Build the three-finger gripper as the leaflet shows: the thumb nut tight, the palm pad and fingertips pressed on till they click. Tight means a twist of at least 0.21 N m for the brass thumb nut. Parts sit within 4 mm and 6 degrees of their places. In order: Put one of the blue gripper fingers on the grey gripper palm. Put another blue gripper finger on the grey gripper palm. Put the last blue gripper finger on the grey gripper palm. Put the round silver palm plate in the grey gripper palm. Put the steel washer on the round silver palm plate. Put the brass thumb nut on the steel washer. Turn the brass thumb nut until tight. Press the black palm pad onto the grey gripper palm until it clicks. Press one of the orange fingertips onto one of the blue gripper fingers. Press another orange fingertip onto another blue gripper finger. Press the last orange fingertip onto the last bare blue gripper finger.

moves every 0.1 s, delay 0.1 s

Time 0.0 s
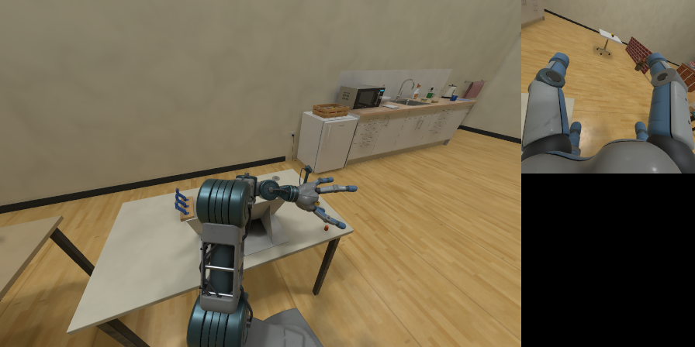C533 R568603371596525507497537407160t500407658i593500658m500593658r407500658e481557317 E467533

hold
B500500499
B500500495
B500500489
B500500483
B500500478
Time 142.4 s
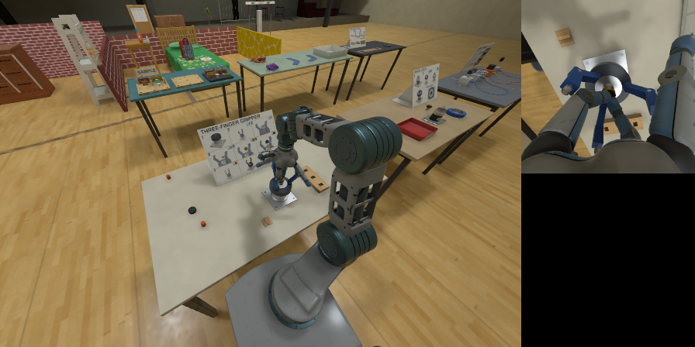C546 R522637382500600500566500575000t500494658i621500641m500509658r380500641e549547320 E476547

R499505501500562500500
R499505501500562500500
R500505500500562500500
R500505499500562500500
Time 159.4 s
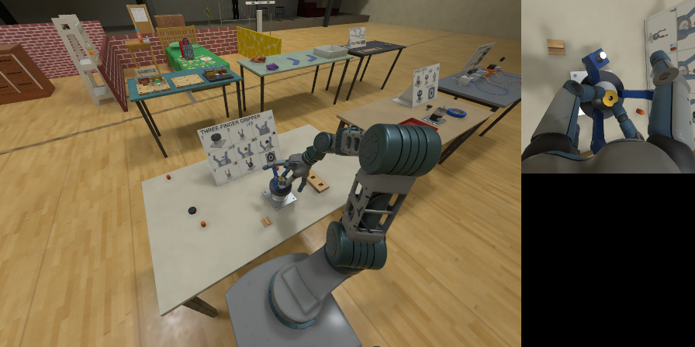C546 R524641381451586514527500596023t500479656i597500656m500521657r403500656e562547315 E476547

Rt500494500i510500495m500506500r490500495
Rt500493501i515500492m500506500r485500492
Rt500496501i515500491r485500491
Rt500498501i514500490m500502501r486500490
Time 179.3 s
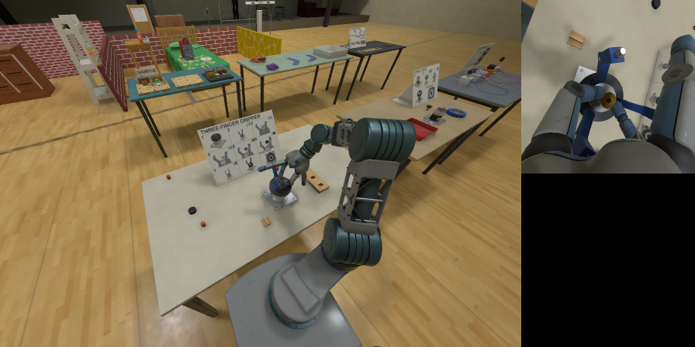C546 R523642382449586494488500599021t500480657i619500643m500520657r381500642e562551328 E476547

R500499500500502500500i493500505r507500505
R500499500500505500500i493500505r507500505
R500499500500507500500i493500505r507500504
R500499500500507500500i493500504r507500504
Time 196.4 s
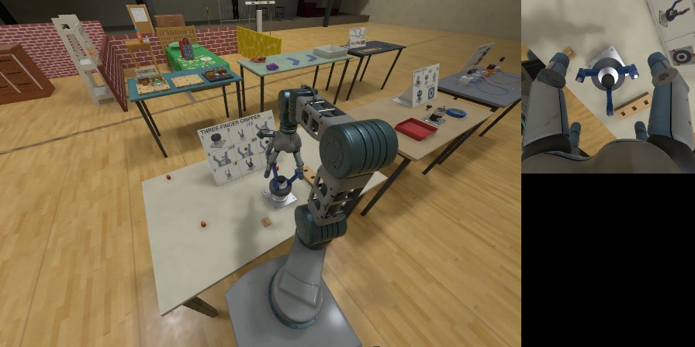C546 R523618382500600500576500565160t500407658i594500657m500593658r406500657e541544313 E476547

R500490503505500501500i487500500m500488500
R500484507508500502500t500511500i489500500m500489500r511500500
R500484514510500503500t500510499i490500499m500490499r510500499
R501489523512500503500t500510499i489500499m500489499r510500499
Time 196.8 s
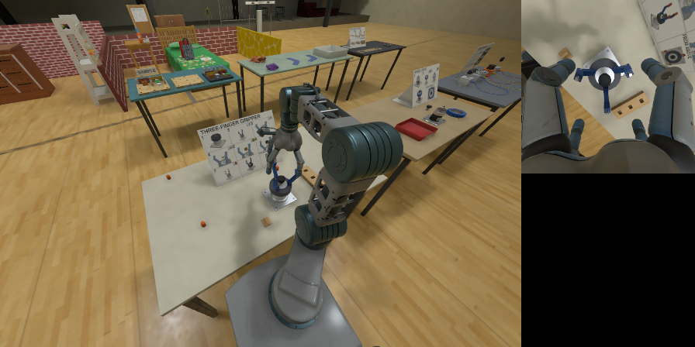C546 R523614384498600508576496565142t500420658i581500658m500581658r419500658e542544309 E476547

R501495531513500503500t500510500i489500500m500489500r510500500
R500502535512501502500t500512500i488500500m500488500r511500500
R500508536510501501500t500512500i488500500m500487500r512500500
R500513536508501501500t500511500i488500500m500488500r511500500
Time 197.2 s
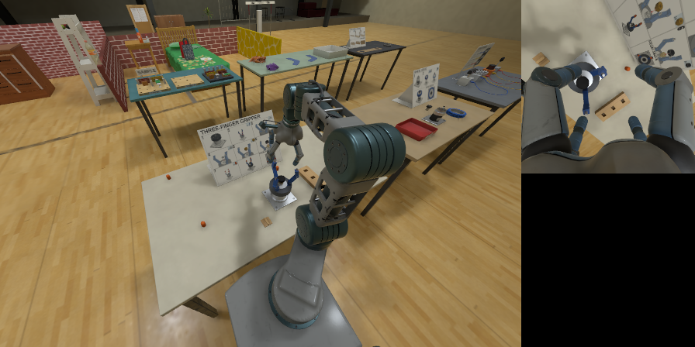C546 R523613398495597525576488563114t500434658i567500658m500567658r432500658e541544312 E476547

R500517534506500500500t500512500i488500500m500488500r511500500
R500520533503500500500t500512500i488500500m500488500r512500500
R499523531500501499500t500512500i488500500m500488500r512500500
R500526529498501499500t500512500i488500500m500488500r512500500
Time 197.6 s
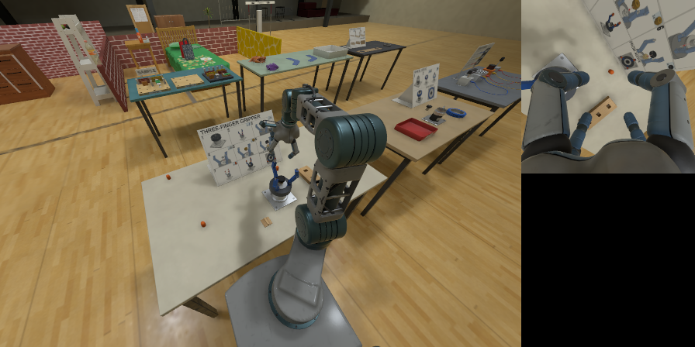C546 R523620412495595530577485562085t500449658i553500658m500553658r445500658e539545324 E476547

R500529527496500499500t500512500i488500500m500488500r512500500
R500531524494500499500t500513500i488500500m500488500r513500500
R500532522493501499500t500513500i488500500m500488500r513500500
R499534519492501498500t500512500i488500500m500488500r513500500
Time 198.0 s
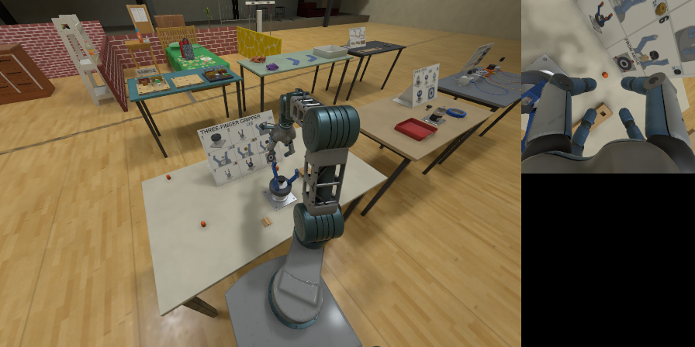C546 R523632423496597523577488563055t500465658i539500658m500539658r460500658e535550341 E476547

R500535516490500498500t500506500i488500500m500488500r513500500
R500536513490500498500t500504500i494500500m500494500r506500500
R500535509490500498500
R499531505492500499500t500505499i495500498m500495498r505500498e497523526
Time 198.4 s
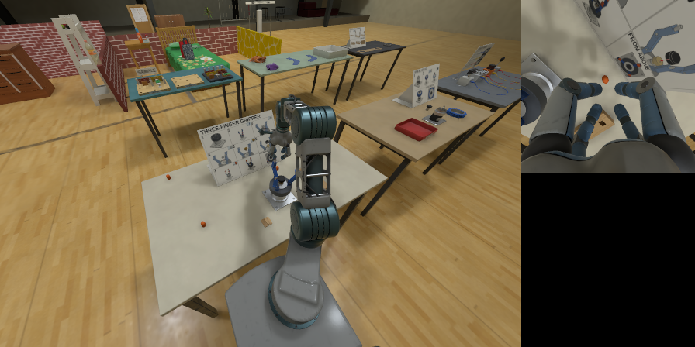C546 R523647429499600508577495563035t500474658i528500658m500528658r472500658e531560357 E476547

R500526503494500499500t500501500i498500500m500498500r503500500
R501520501496500500500r502500500
R499515501t500498500
R499510500
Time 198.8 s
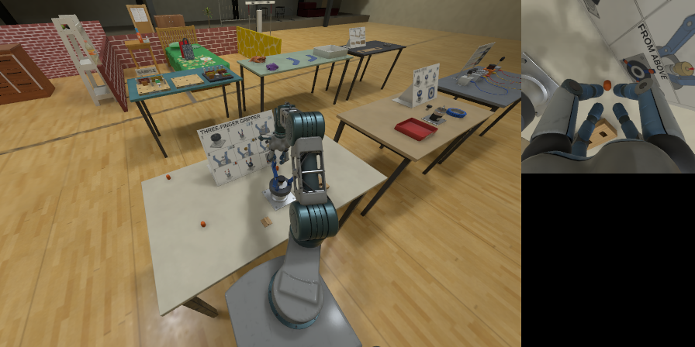C546 R523657430500600499577501564031t500475658i526500657m500526657r475500658e531566363 E476547

hold
hold
hold
hold
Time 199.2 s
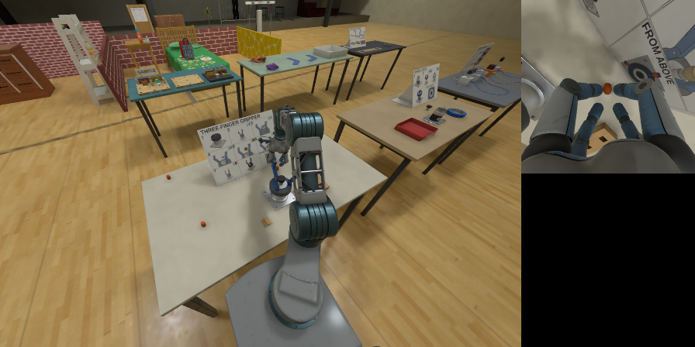C546 R523659430500600500577500564032t500474657i526500658m500526658r475500658e531566363 E476547

R501508500500501499500
R502517499
R501521499
R500520499501500500500
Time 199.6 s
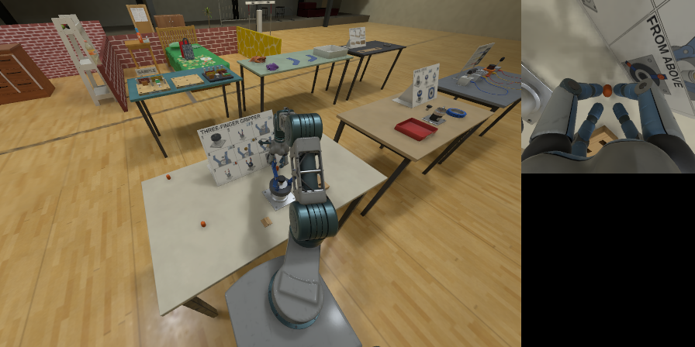C546 R523665429501600499578500563032t500474657i526500658m500526658r475500658e530568365 E476547

R500516500
R500511500
R500506500
R500503500
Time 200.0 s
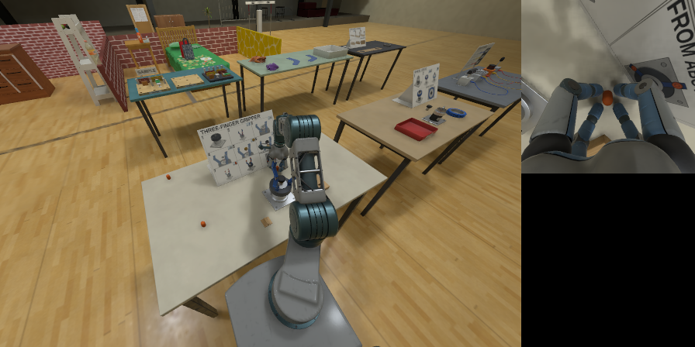C546 R523670429501600500578499563032t500474657i526500658m500526658r475500658e530570366 E476547

hold
hold
Rt500505500i494500500m500495500r505500500
hold
Rt500505500i494500500m500495500r505500500
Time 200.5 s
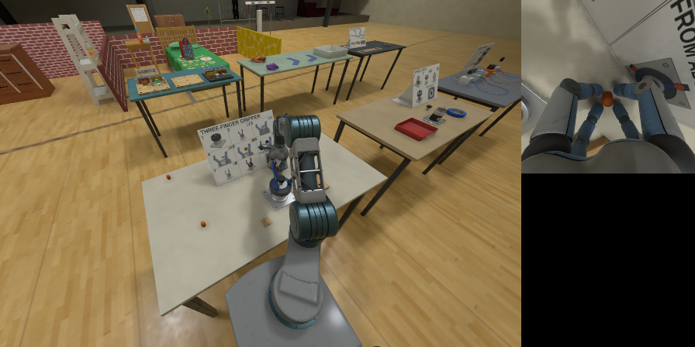C546 R523670429500600501578499563028t500477657i524500658m500524658r477500658e530570366 E476547

Rt500505500i494500500m500494500r505500500
Rt500505500i494500500m500495500r505500500
Rt500505500i494500500m500494500r505500500
Rt500501500i499500500m500497500r501500500
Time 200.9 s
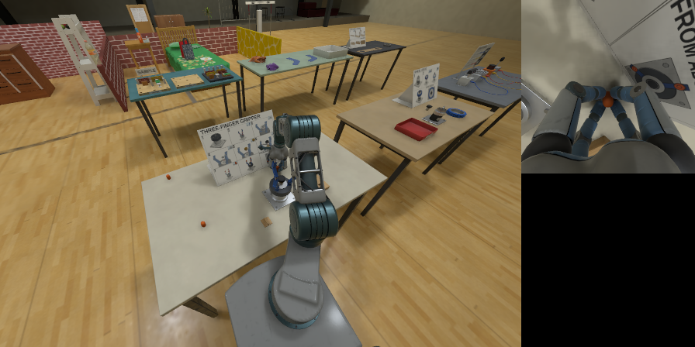C546 R523670429500600501578499563017t500482658i517500658m500518658r482500658e530570366 E476547

Rt500503498i494500497m500495497r505500497
Rt500506496i490500494m500490494r510500494
Rt500508496i486500493m500487493r513500493
R500499500i487500493
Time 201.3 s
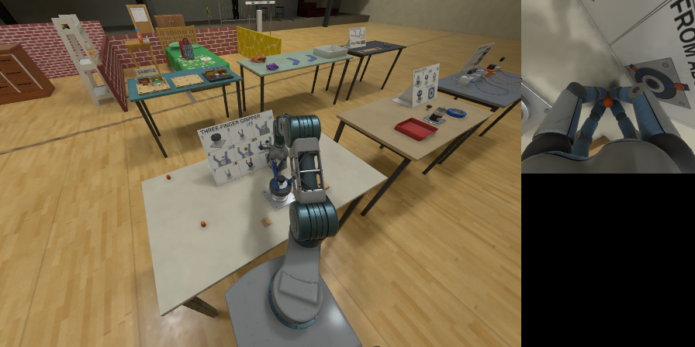C546 R523670429500600501578499563014t500483657i516500658m500517657r483500657e530570366 E476547

R500497500
R500493500
R500487500i488500494
R500481500
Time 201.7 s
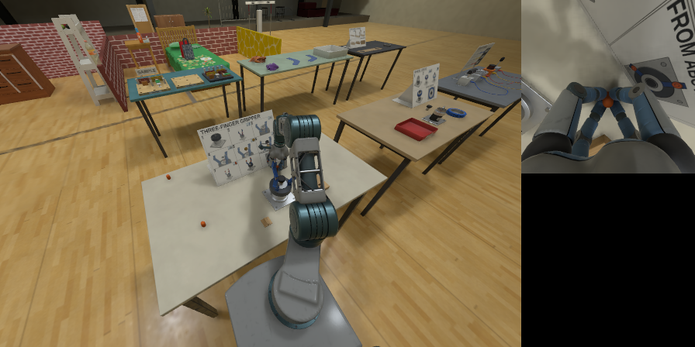C546 R523668429500600501578499563014t500484657i516500657m500517657r483500657e530569365 E476547

R500478500
R500478500
R500486500
R499494500
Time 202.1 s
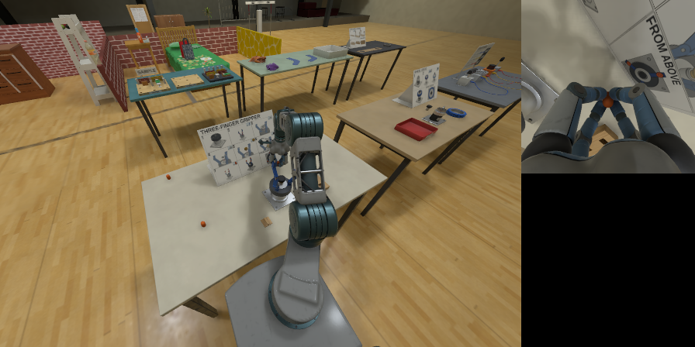C546 R523659429500600501578499563014t500484657i516500657m500517657r483500657e530566363 E476547

hold
R500500500
hold
R501492499502500500500
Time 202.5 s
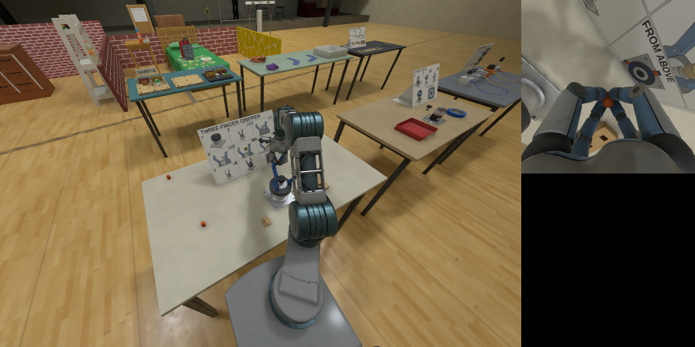C546 R523659429500600501578499563014t500484657i516500657m500517657r483500657e530566363 E476547

R501476497507500501500
R502460489513500502500
R506449480518500503500e519461441
R509445470518500503500e523463430
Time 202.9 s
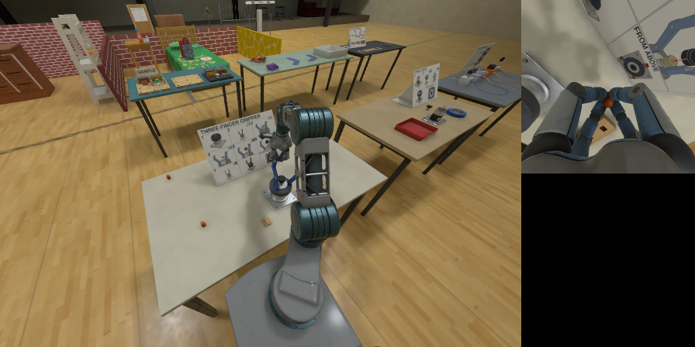C547 R524644425498598518578490562014t500484657i516500657m500516657r483500657e535554347 E476547

R512447462515500502500
R512454457509500502500
R513459453
R516464450495500500500
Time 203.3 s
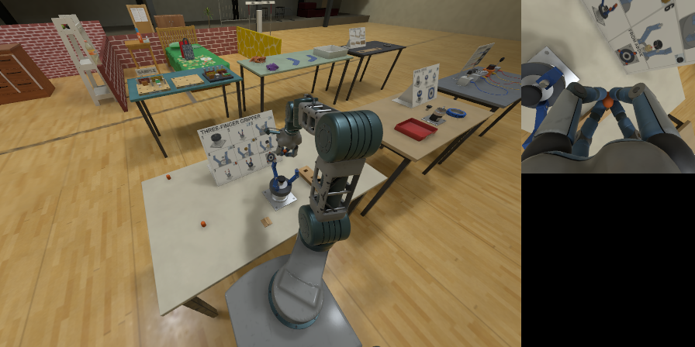C546 R529624408496594534578482560014t500484657i516500657m500516657r483500657e543544318 E476547

R516468447488500499500
R515476449482500498500
R515485454478500497500
R511497467479500497500
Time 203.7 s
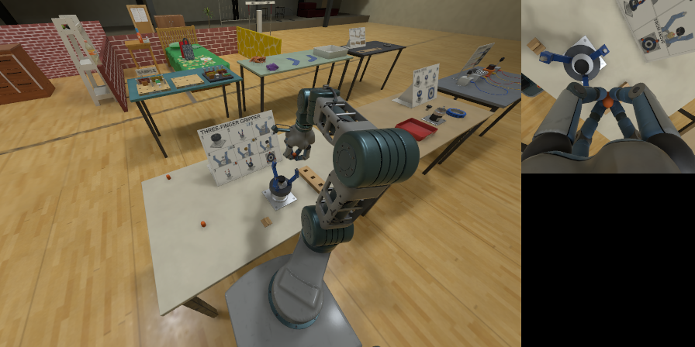C546 R536613387498599514578493562014t500484657i516500657m500516657r483500657e546544306 E476547

R505509483485500498500
R501512494492500499500
R500507499496499499500
hold
